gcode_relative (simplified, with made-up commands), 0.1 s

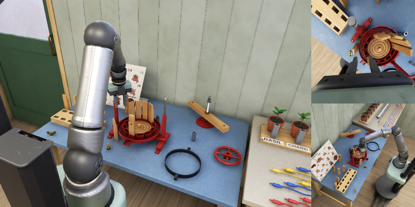R 513 158 222, 1 0 -100, 74 -67 1, 34. Base. Camera -349 -397 832, 79 33 -51, 40 -92 2

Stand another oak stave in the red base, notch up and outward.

G91 G1 X-8.8 Y7.9 Z-13.7 A0.2 B0.0 C-0.9 S33.9
